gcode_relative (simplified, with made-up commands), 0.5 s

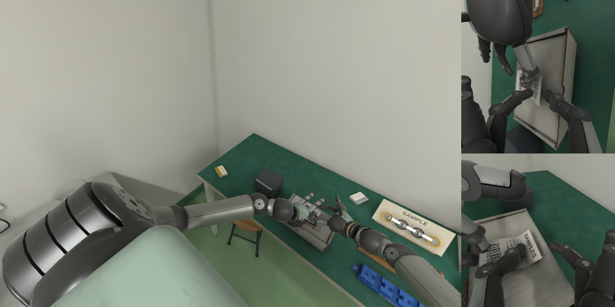R 684 37 938, 39 76 -53, 91 -39 11, 39, tips 0 -30 145, 23 103 129, 0 27 147, -23 103 129. L 598 65 956, 61 -30 -73, -76 1 -65, 16, tips 0 17 145, 23 -102 129, 0 -16 147, -23 -101 131. Base. Camera 117 55 1655, 55 49 -67, 67 -75 0

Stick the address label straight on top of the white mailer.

T1 G91 G1 X-0.1 Y0.4 Z0.1 A0.0 B0.0 C0.0 S37.7
T1 M100 (thumb) 0.0 1.1 -0.4
T2 G91 G1 X18.4 Y46.7 Z-7.6 A0.0 B-3.0 C0.0 S15.8
